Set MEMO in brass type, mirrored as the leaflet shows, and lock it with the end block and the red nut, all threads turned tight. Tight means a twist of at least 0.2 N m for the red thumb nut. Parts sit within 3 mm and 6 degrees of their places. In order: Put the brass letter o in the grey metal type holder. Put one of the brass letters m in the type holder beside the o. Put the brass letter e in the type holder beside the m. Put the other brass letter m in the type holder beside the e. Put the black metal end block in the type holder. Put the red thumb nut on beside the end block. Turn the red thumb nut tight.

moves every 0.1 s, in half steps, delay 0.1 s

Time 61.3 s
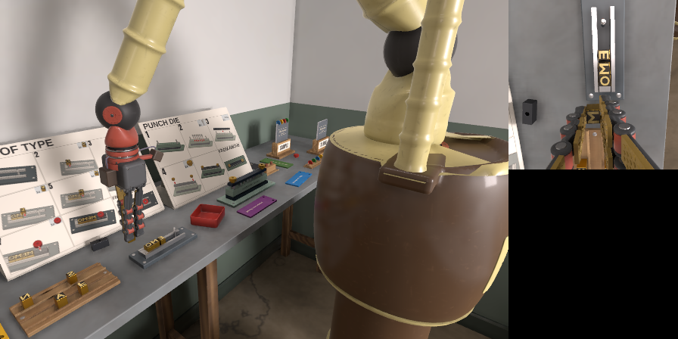C521 R434600406494600503579507439016e494441407

R580508567504500501500
R558522551504500501500
R530532528
R511534508
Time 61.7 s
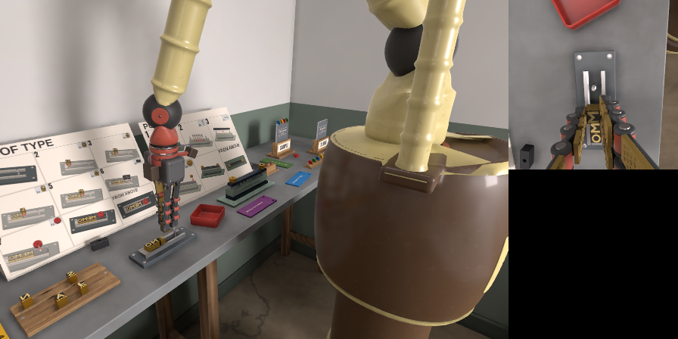C521 R447605418493600505579509439016e496440413

R502520500
hold
hold
hold
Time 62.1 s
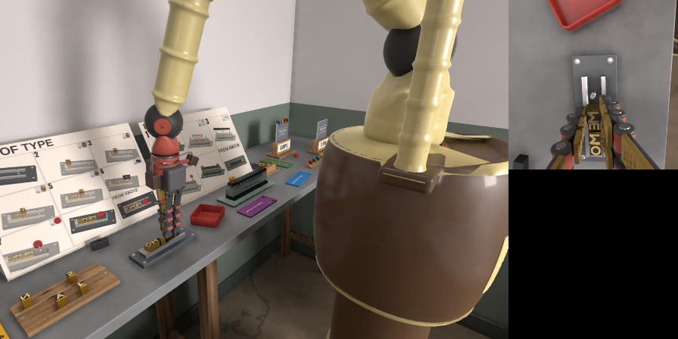C521 R447608418493600506579509439016e495442413

R504496501
hold
hold
hold
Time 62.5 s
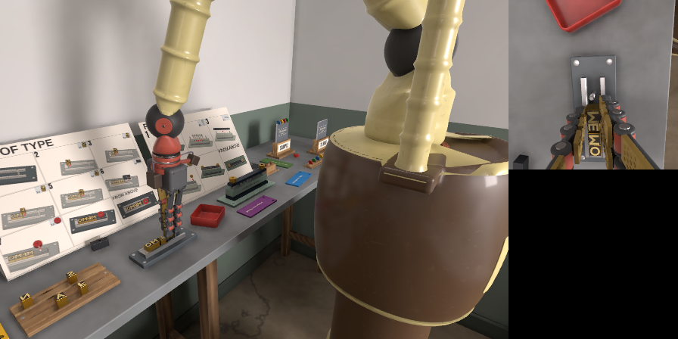C521 R447608418493600505579509439016e495442413

R502496498
hold
hold
hold
R504500501
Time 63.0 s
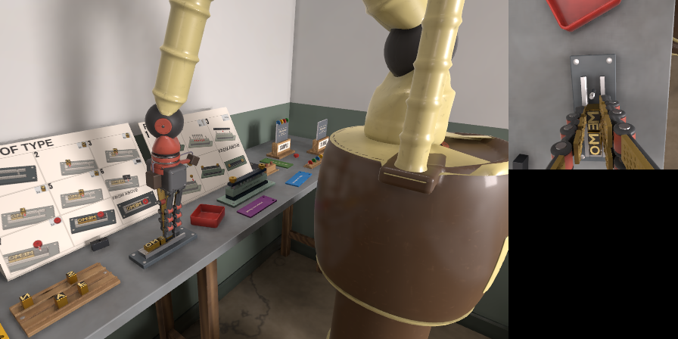C521 R447608417493600505579509439016e495442413

R504502501
R502506498
R502506498
R502506498
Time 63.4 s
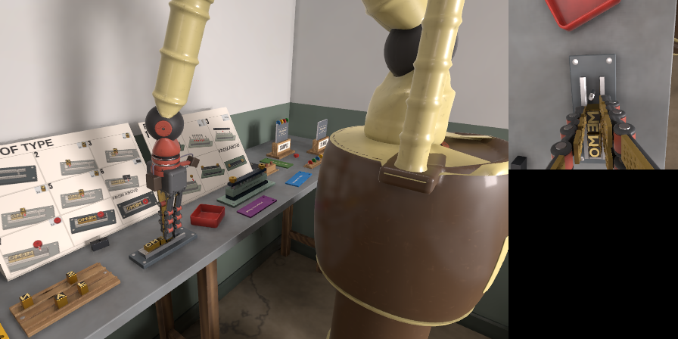C521 R447610417494600506579508439016e494444413

R500506500498500500500
R500506502496500497500
R500504502495500493500
R500502500493500493500
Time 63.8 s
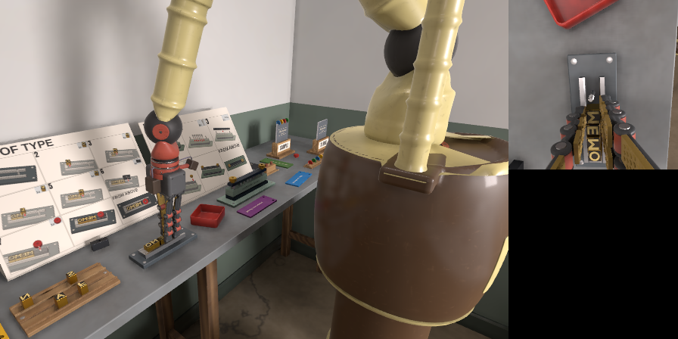C521 R446611417496600503579505439016e492446414

R497500495495500495500
R497500493497500495500
R497500493
R499500496498500500500
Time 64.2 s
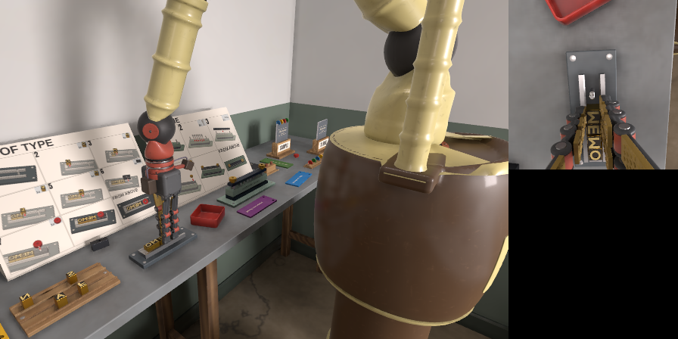C521 R445612416500600500579500439016e491447414

R500500498500500500490
hold
R502500498500500502500
hold
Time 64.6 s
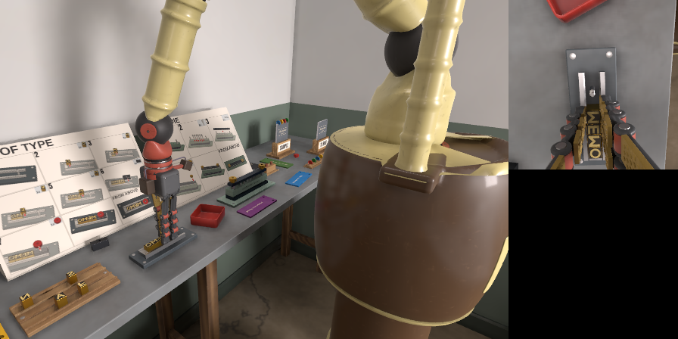C521 R445612416500600500579500439016e491447414

hold
hold
R502496500
hold
hold
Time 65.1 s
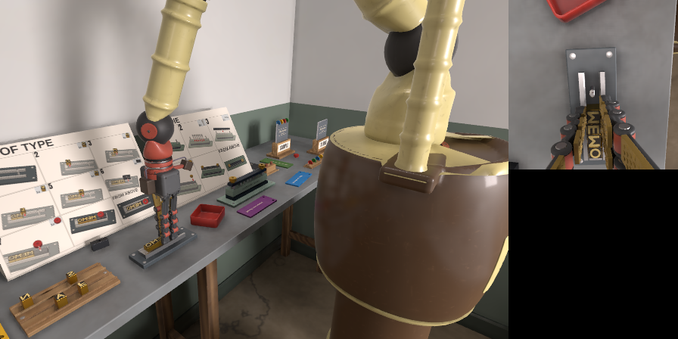C521 R445612416500600500579500439016e491447414

hold
R504496501
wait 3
R502496500500500500512
R502498500
R502500500
hold
hold
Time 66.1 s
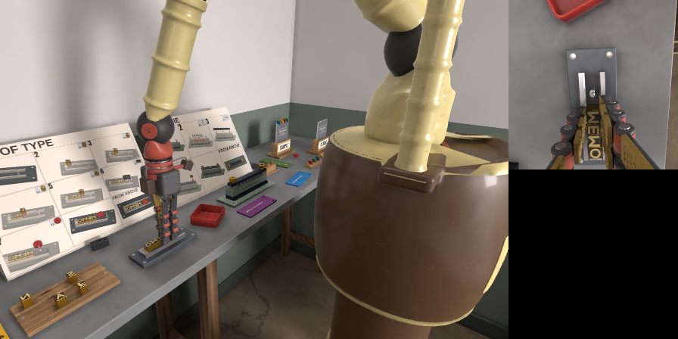C521 R445612416500600500579500439018e491448414

hold
hold
hold
hold
hold
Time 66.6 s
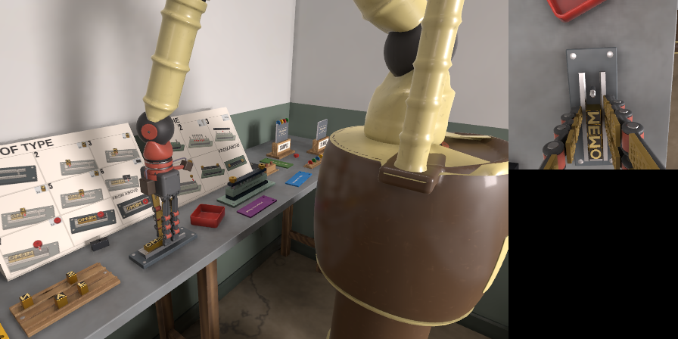C521 R445612416500600500579500439028e491448414

R504496499
hold
R504496501
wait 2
R502478500
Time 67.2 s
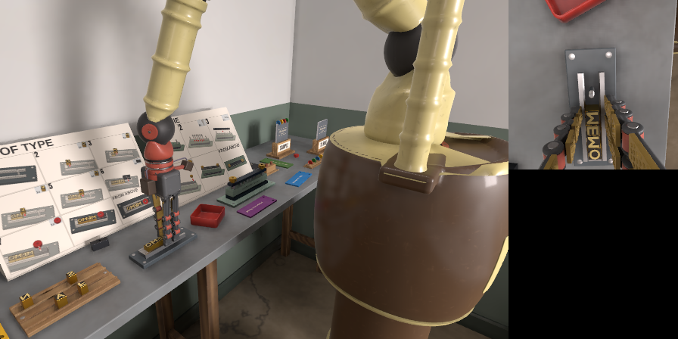C521 R445612416500600500579500439028e491447414

R500460500
R484446499500502500500
R466446498500504500500
R427464498500508500500
